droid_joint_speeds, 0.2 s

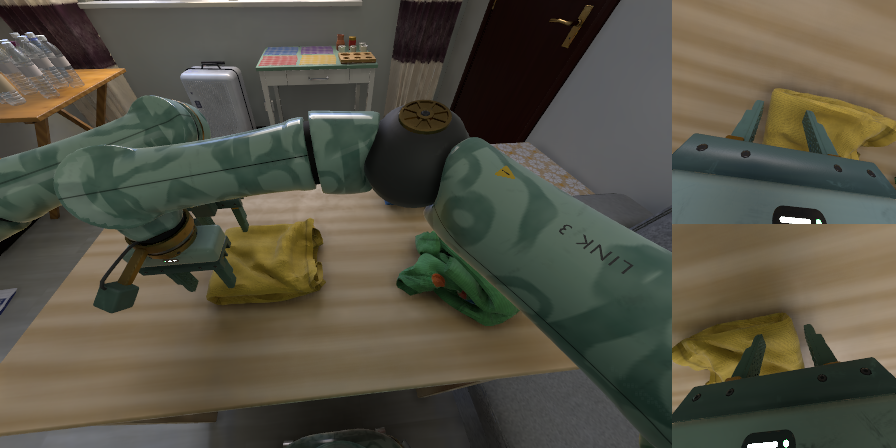R joints 116 -22 -97 70 131 -100 122, 428 189 55, 0 0 -100, 0 100 0, 55. L joints 100 40 -80 101 125 -118 -80, 555 187 53, 1 -1 -100, 1 -100 1, 55. Torso joints 163. Base. Head -6 49. Camera 229 -7 410, 66 -6 -75, -10 -100 0

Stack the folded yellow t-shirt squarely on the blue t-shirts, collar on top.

[-0.08, 0.00, -0.05, 0.01, -0.09, 0.06, -0.01, 0.50, -0.10, 0.00, 0.01, -0.01, -0.12, 0.06, -0.05, 0.50, 0.000, 0.000, 0.000, 0.00, 0.00, 0.00]
